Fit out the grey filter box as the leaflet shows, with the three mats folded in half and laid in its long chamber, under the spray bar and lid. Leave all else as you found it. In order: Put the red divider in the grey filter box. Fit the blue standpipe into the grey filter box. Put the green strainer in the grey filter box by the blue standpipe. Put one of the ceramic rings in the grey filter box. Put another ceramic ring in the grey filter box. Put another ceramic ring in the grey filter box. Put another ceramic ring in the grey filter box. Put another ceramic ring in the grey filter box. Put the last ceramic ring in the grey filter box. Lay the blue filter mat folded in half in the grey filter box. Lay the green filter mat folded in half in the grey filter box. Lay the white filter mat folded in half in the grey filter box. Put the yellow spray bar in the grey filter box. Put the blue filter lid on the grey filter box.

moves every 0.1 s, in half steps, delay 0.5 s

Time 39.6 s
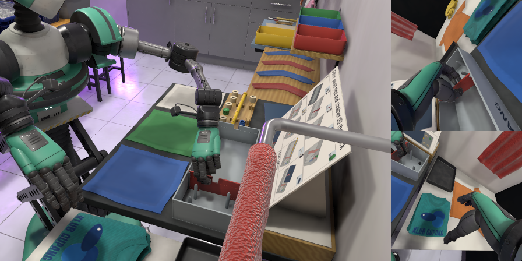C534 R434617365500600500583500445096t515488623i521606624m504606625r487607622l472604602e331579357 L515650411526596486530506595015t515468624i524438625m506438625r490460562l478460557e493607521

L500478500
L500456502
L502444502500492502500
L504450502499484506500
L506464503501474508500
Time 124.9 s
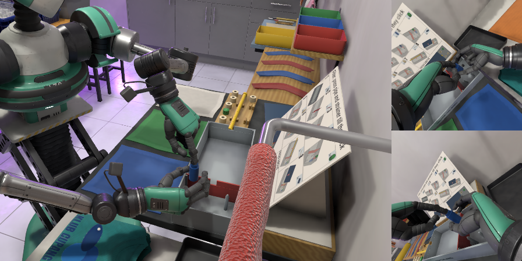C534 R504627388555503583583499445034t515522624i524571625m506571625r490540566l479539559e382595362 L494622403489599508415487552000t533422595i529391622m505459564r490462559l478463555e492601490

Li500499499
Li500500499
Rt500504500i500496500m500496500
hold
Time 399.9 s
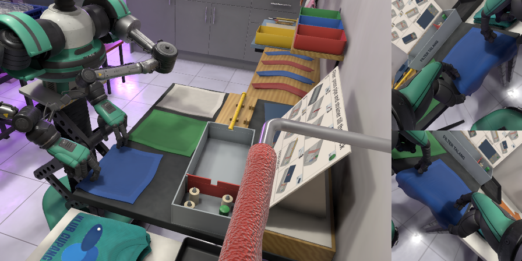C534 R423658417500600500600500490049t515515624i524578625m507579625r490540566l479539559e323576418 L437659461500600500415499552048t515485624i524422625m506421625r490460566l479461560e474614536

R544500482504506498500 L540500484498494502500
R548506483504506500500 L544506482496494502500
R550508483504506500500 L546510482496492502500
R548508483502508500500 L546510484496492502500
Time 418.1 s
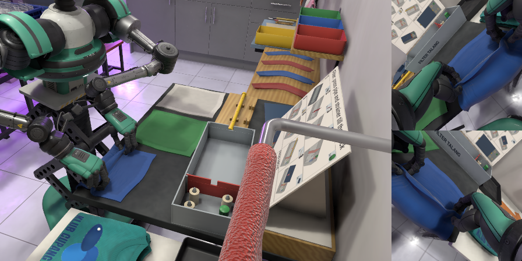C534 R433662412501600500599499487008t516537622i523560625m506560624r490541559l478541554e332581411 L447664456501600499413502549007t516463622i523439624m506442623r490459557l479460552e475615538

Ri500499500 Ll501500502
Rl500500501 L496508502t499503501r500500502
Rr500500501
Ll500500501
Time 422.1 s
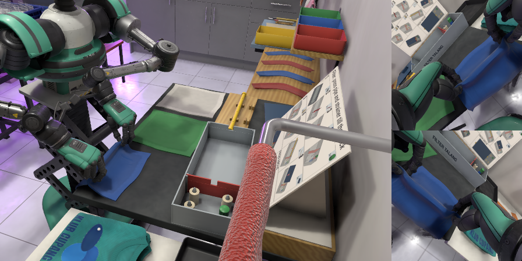C534 R433654412500600500599500487003t516539622i524557625m506556624r490543556l478542551e329579412 L447655456501600499413501550002t516463623i523445625m507446625r490457556l478458551e475612537

R506450499 L506452499500502502500e508476497
R508438499500498500500 L508440499502502502500e511466495
R514434499 L514436499e514448497
R520438500 L520438500e518430500
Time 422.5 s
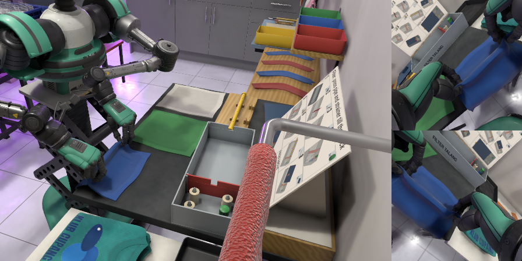C534 R433654412500600500599500487003t516539622i524557625m506556624r490543556l478542551e329579412 L447655456501600500413501550002t516463623i523445625m507446625r490457556l478458551e475612537

R530444501500498502500 L528444501e521430510
R540450504 L538450504e519450516
R550454507500498500500 L546454507
R553460509 L551460509e519466530
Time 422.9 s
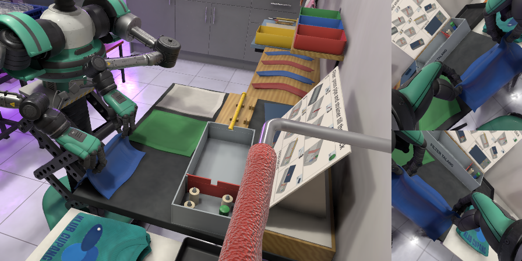C534 R434644412500600500599500488003t516539622i524557625m506556624r490543556l478542551e328578413 L448645455500600500414500550002t516463623i523445625m507446625r490457556l478458551e477608536

R557466512500498498500 L555464511500498500500e519456534
R559472514498498498500 L557470514500498498500t501489496e517464534
R561482518498498496500 L559480518500498496500e516482538
R562490522499498494500 L560490520498498496500e516494540
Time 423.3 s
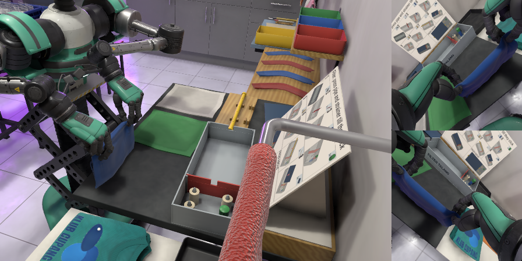C534 R440633412500600500599500489003t516539622i524557625m506556624r490543556l478542551e332580411 L454634456500600500414500550002t516463623i523445625m507446625r490457556l478458551e480595538

R564494524497498494500 L562494522497498494500
R564498524497498494500 L562498524499498494500
R564498524499498494500 L562500526499498492500
R562500524499498494500 L562500524499498492500
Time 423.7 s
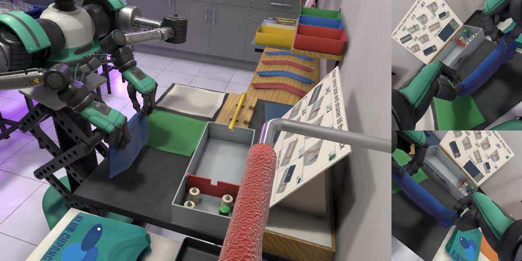C534 R452626414501600500600499490003t516539622i524557625m506556624r490543556l478542551e343586405 L466627458500600500413500549002t516463623i523445625m507446625r490457556l478458551e484588544

R562500524497498492500 L560500524497498494500
R562500526497498492500 L560500524497498494500
R564500526497498492500m500496498 L562500526499498492500
R562500524 L560498524499498492500
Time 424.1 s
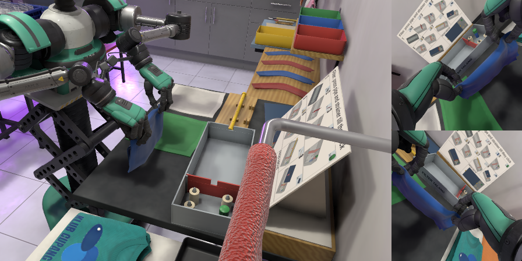C534 R466625419505600498600495492003t516539622i524557625m506556624r490543556l478542551e357592401 L479626463504600499412504548002t516463623i523445625m507446625r490457556l478458551e487587553

R550500519499500494500i499494498e548506507 L550498519
R537500514499500494500 L535500514498500496500
R517498508 L517500508
hold
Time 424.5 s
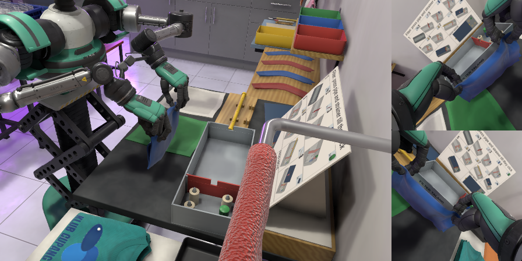C534 R479625423510600497599490493002t516539622i524557625m506556624r490543556l478542551e370597401 L491626467509600497412509547002t516462623i523445625m507446625r490457556l478458551e489588561

hold
R500498500 L500498500
hold
hold
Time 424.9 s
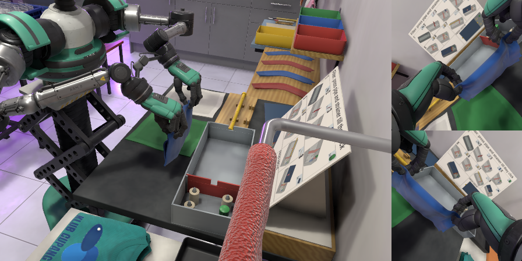C534 R489626427513599496599487494002t516539622i524557625m507556624r490543556l478542551e380599402 L501626471513599497412513546002t516462623i523445625m507445625r490457556l478458551e490588568

hold
hold
hold
hold
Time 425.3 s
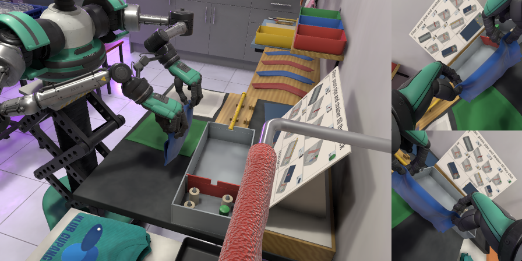C534 R489625427514599496599486494002t516539622i524557625m507556624r490543556l478542551e380599402 L501626471513599497412513546002t516462623i523445625m507445625r490457556l478458551e490589568

hold
hold
hold
hold
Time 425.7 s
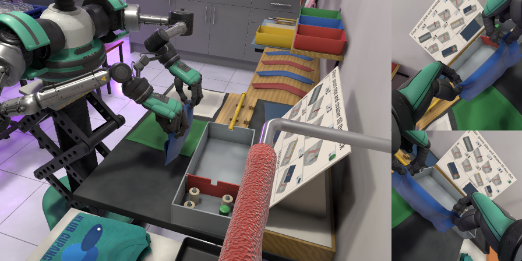C534 R489625427514599496599486494002t516539622i524557625m507556624r490543556l478542551e380599402 L501626471513599497412513546002t516462623i523445625m507445625r490457556l478458551e490588568

hold
hold
hold
hold
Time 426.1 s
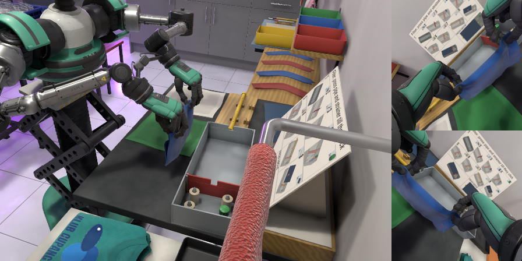C534 R489625427514599496599486494002t516539622i524557625m507556624r490543556l478542551e380599402 L501626471513599497412513546002t516462623i523445625m507445625r490457556l478458551e490588568

hold
R506504499 L506504499
R514508497 L514508497
R523514494500500498500 L523514494498500498500
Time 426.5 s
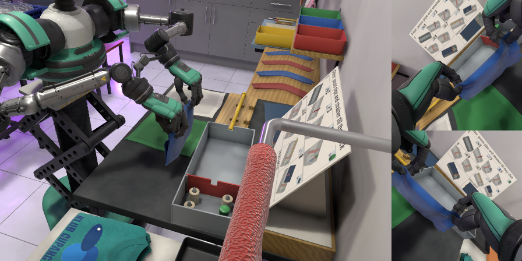C534 R489625427514599496599486494002t516539622i524557625m507556624r490543556l478542551e380599402 L501626471513599497412513546002t516462623i523445625m507445625r490457556l478458551e490588568

R531516491498500496500 L529516491498500496500
R533518491498500496500 L533518491
R533518491498500496500 L533518491498500496500
R533518493498500496500 L533518491
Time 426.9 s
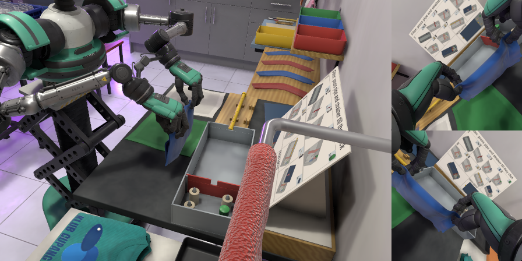C534 R489626427514599496599486494002t516539622i524557625m507556624r490543556l478542551e381599402 L502627471513599497412513546002t516462623i523445625m507445625r490457556l478458551e490589568

R533518493498500496500 L533518491498500496500
R533518493498500496500 L533518491498500496500
R533520491498500496500 L533520491498500496500
R531522491498500496500 L531522491498498496500
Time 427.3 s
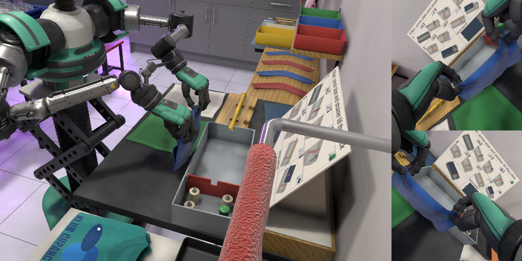C534 R497630425516599496599484494002t516539622i524557625m507556624r490543556l478542551e386602404 L509631469516599496413516546002t516462623i523445625m507445625r490457556l478458551e490591568

R529522493498500496500 L529524493498498496500
R529524493498500496500 L527524493498500496500
R527526495 L527526493
R525528494500500496500 L525526492498500496500
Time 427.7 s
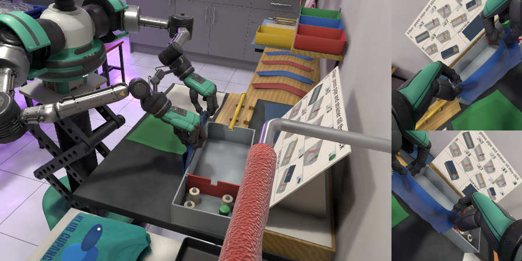C534 R503633423518598495598482494002t516539622i524557625m507556624r490543556l478542551e389603405 L515634467518598495413518546002t516462623i523445625m507445625r490457556l478458551e490592567

R525528494 L525528494
R525530492498500496500 L525530494498500496500
R525530494 L525530494
R523532494498500496500 L523532494498500496500
